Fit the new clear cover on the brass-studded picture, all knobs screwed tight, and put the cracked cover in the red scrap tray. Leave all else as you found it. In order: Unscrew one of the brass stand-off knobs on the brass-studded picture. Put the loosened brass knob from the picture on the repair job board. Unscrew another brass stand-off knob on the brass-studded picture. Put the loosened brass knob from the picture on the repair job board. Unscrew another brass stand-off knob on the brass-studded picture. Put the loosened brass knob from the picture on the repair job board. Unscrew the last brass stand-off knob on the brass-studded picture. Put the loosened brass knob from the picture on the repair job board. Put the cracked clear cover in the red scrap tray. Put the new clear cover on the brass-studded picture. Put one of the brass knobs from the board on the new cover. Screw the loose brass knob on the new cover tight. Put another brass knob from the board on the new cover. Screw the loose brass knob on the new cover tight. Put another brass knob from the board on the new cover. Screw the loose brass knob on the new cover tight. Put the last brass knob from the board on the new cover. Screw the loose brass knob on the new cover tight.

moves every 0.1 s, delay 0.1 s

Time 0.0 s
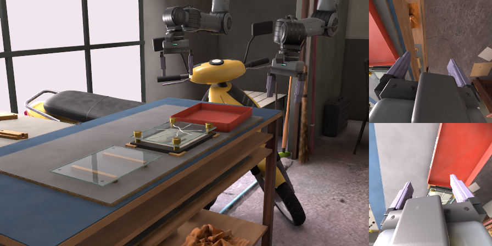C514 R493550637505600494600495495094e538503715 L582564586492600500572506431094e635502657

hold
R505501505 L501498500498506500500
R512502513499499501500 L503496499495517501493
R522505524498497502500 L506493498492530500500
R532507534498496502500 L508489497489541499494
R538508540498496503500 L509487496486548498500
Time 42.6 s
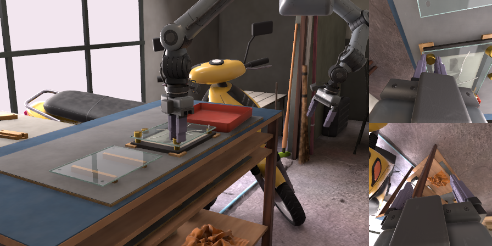C514 R643605675472595511543523412094e701503719 L493583535500600500431500572024e546462524

L498500500499495501500
hold
L500500500500513500500
L500500499500536500500
L500500500500551500500
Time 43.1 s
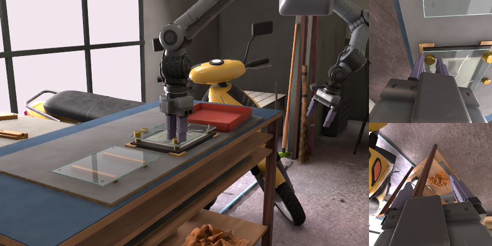C514 R643605675472595511543523412094e701503719 L493583535500600500435500576032e546463524

L500500500500556500500
L500500500500557500500
L500500500500556500500
L500500500500556500500
L500500500500557500500
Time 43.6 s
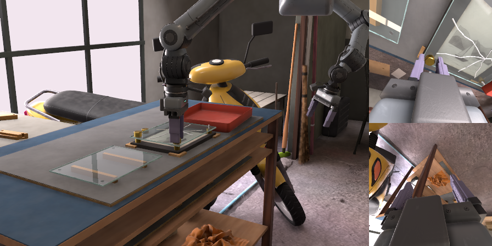C514 R643605675472595511543523412094e701503719 L493583535500600500534500594032e546463524

L500500500500557500500
L500500500500556500500
L500500500500556500500
L500500500500556500500
L500500500500556500500
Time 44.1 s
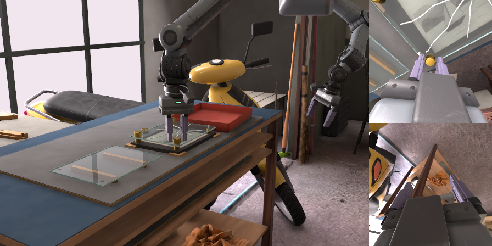C514 R643605675472595511543523412094e701503719 L493583535500600500599500514032e546463524

L500500500500557500500
L500500500500557500500
L500500500500556500500
L500500500500556500500
L500500500500556500500
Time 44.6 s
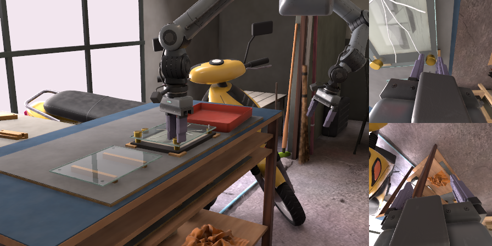C514 R643605675472595511543523412094e701503719 L493583535500600500559500419032e546463524

L500500500500556500500
L500500500500557500500
L500500500500557500500
L500500500501556500500
L500500500501556500500
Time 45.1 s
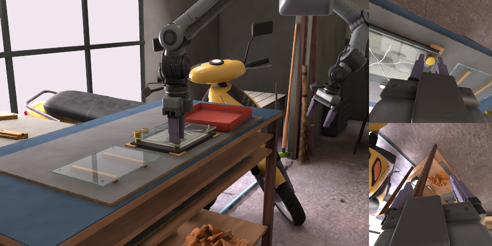C514 R643605675472595511543523412094e701503719 L493583535500600500456500410032e546463524

L500500500500556500500
L500500500500556500500
L500500500500557500500
L500500500500544500468
L500500500500520500500
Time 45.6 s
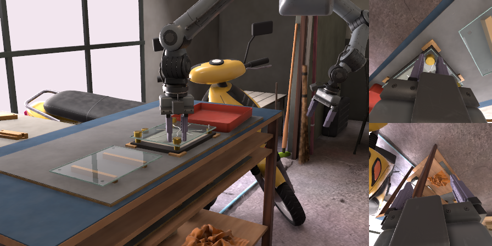C514 R643605675472595511543523412094e701503719 L493583535500600500400500494032e546463524

L500500500500505500500
hold
hold
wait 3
L499500500500476500500
L499500500500452500500
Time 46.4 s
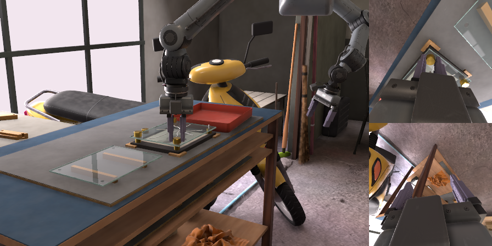C514 R643605675472595511543523412094e701503719 L493583535500600500400500504023e546463524

L499500500500444500500
L500500500500443500500
L500500500500444500500
L500500500500444500500
L500500501500443500500
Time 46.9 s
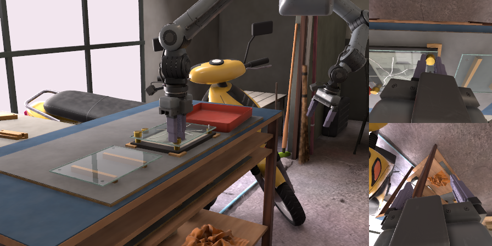C514 R643605675472595511543523412094e701503719 L493583535500600500443500418023e546463524

L500500501500443500500
L500500501500444500500
L500500501500444500500
L500500501500444500500
L500500501500443500500
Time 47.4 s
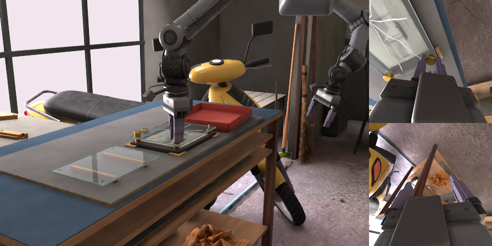C514 R643605674472595511543523412094e701503719 L493583535500600500546500411023e546463524

L500500502500443500500
L500500502500444500500
L500500502500444500500
L500500502500443500500
L499500502500444500500
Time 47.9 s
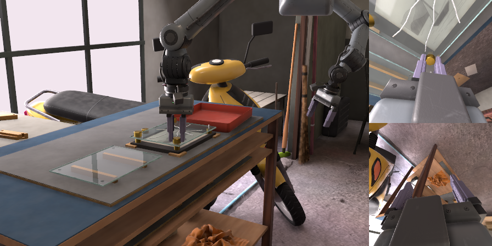C514 R643605674472595511543523412094e701503719 L493583535500600500599500510023e546463524

L499500502500444500500
L499500502501443500500
L499500502501443500500
L499500502500444500500
L499500502500444500500
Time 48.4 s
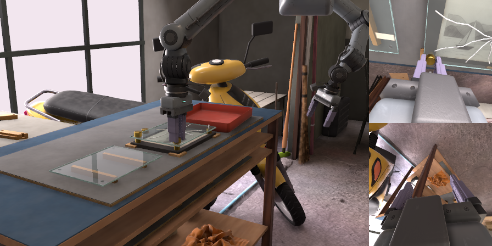C514 R643605675472595511543523412094e701503719 L493583535500600500547500588023e546463524

L498500501500444501500
L498500501500443501500
L498500501500443501500
L498500501500448501510
L499500501500468500509
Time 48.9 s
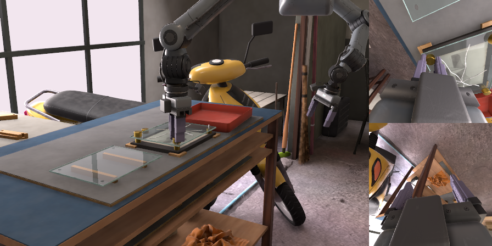C514 R643605675472595511543523412094e701503719 L493583535500600500444500583023e546463524

L499500500500489500500
hold
L500500500500504500500
L500500500500524500500
L500500500500545500500
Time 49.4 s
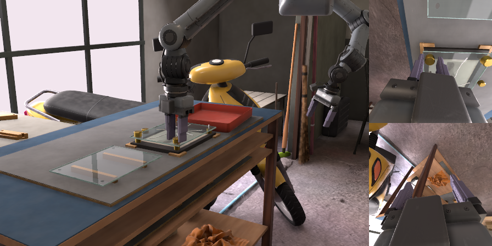C514 R643605675472595511543523412094e701503719 L493583535500600500425500566032e546463524

L500500500500554500500
L500500500500556500500
L500500500500557500500
L500500500500557500500
L500500500500556500500
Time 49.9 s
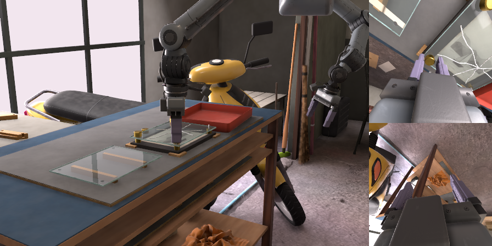C514 R643605675472595511543523412094e701503719 L493583535500600500513500599032e546463524

L500500500500556500500
L500500500500557500500
L500500500500557500500
L500500500500556500500
L500500500500556500500
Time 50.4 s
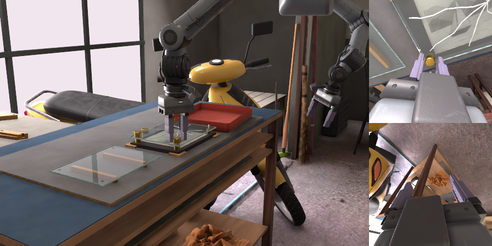C514 R643605675472595511543523412094e701503719 L493583535500600500594500535032e546463524

L500500500500556500500
L500500500500556500500
L500500500500557500500
L500500500500556500500
L500500500500556500500
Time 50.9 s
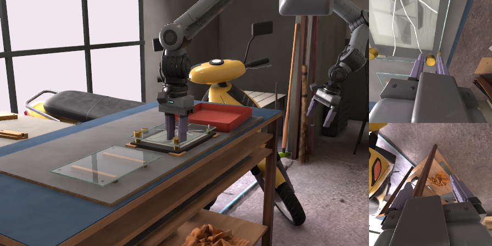C514 R643605675472595511543523412094e701503719 L493583535500600500575500434032e546463524

L500500500500556500500
L500500500500557500500
L500500500500557500500
L500500500500556500500
L500500500500556500500
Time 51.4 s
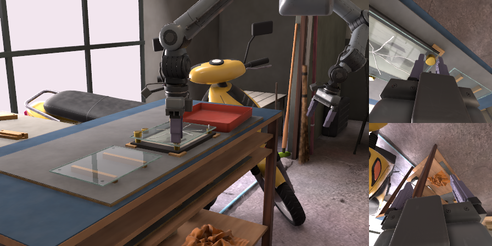C514 R643605675472595511543523412094e701503719 L493583535500600500477500403032e546463524

L500500500500556500500
L500500500500556500500
L500500500500556500500
L500500500500553500468
L500500500500533500500
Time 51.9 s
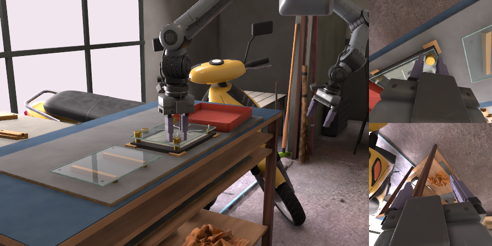C514 R643605675472595511543523412094e701503719 L493583535500600500403500474032e546463524

hold
hold
hold
L500500500500500500500
hold
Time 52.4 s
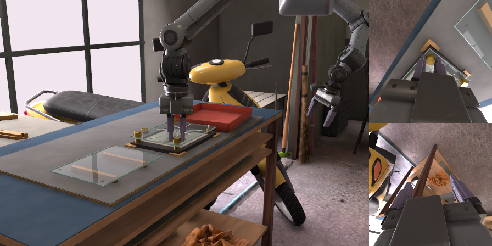C514 R643605675472595511543523412094e701503719 L493583535500600500400500503023e546463524

hold
L500500500500476500500
L500500500500452500500
L500500500500444500500
L500500500500444500500
L500500500500444500500
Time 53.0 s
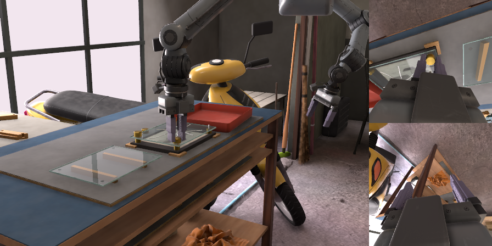C514 R643605675472595511543523412094e701503719 L493583535500600500420500439023e546463524

L500500500500443500500
L501500500500443500500
L501500501500444500500
L501500501500444500500
L501500501500444500500
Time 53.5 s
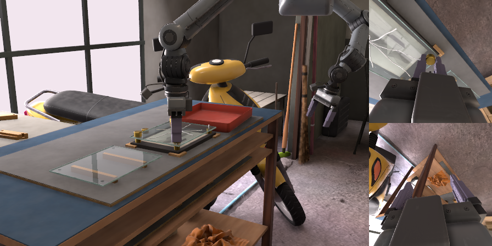C514 R643605674472595511543523412094e701503719 L493583535500600500516500401023e546463524

L501500501500444500500
L501500502500443500500
L500500502500443500500
L500500502500444500500
L500500502500444500500
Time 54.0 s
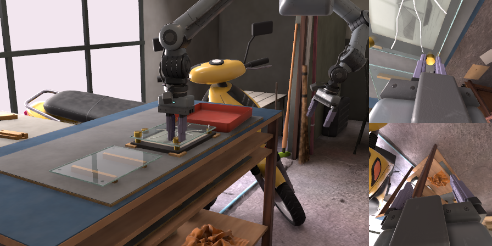C514 R643605674472595511543523412094e701503719 L493583535500600500595500468023e546463524

L500500502500443500500
L499500502500444501500
L499500502500444501500
L499500502501443501500
L498500502500444501500
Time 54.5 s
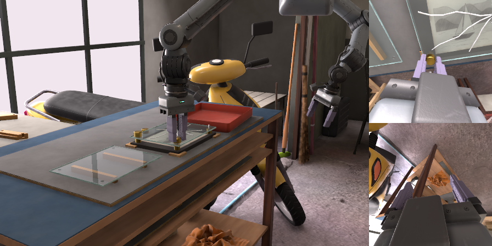C514 R643605674472595511543523412094e701503719 L493583535501600500573500569023e546463524

L498500502500444501500
L498500502500444501500
L498500501500443501500
L498500501500443501500
L498500501500444500500
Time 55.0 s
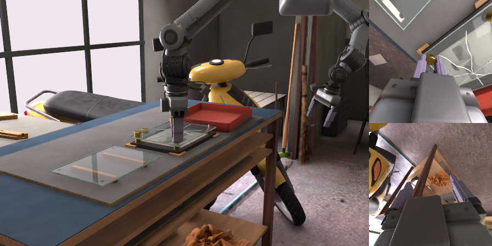C514 R643605675472595511543523412094e701503719 L493583535500600500474500596023e546463524

L498500501500448500510
L498500500499467501509
hold
L498500500500498500500
hold
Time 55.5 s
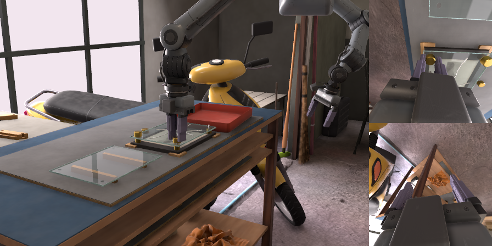C514 R643605675472595511543523412094e701503719 L493583535500600500423500563032e546463524

hold
L501500500500504500500
L500500500500522500500
L500499500500540500500
L500500500500548500500
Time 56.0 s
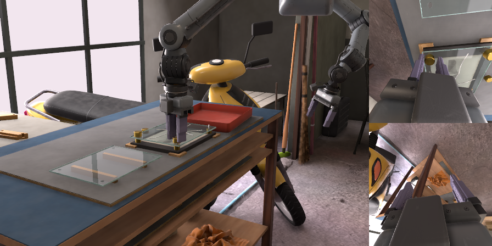C514 R643605675472595511543523412094e701503719 L493583535500600500439500579032e546463524

L500500500500550500500
L500500500500550500500
L500500500500550500500
L500500500500549500500
L500500500500549500500
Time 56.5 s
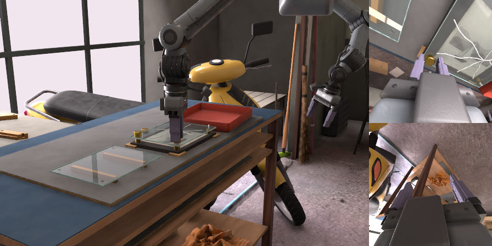C514 R643605675472595511543523412094e701503719 L493583535500600500529500596032e546463524

L500500500500550500500
L500500500500547500468
L500500500500529500500
hold
hold
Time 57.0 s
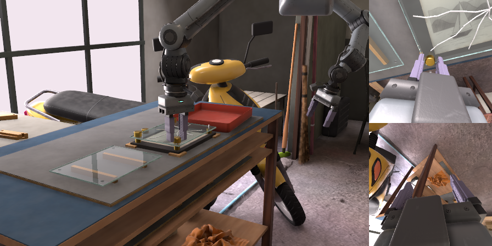C514 R643605675472595511543523412094e701503719 L493583535500600500586500551032e546463524

hold
hold
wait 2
L500500500500479500500
L500500500500458500500
L500500500500451500500
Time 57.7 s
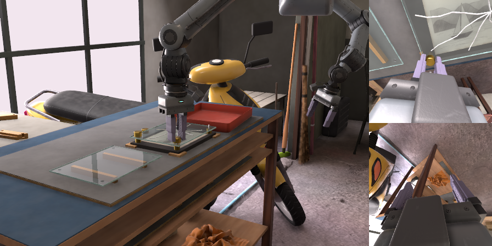C514 R643605675472595511543523412094e701503719 L493583535500600500578500562024e546463524

L501500500500450500500
L501500500500450500500
L501500501500451500500
L501500501500451500500
L501500501500450500500
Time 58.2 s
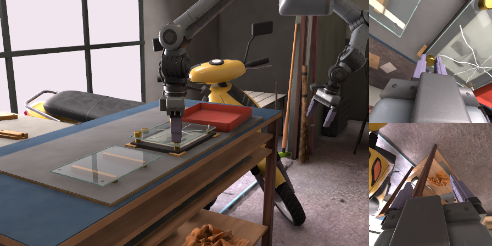C514 R643605675472595511543523412094e701503719 L493583535500600500495500600024e546463524

L501500501500450500500
L501500501500454500500
L500498502501472500500
L500496502501490500500
L500496502
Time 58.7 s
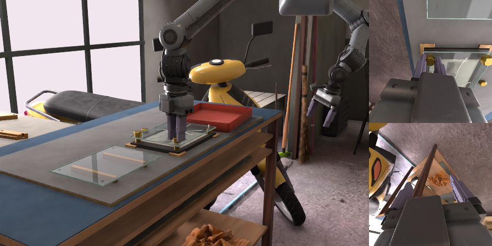C514 R643605675472595511543523412094e701503719 L493583535500600500424500565024e547463523

hold
hold
hold
L500496502
L500492502500503500500
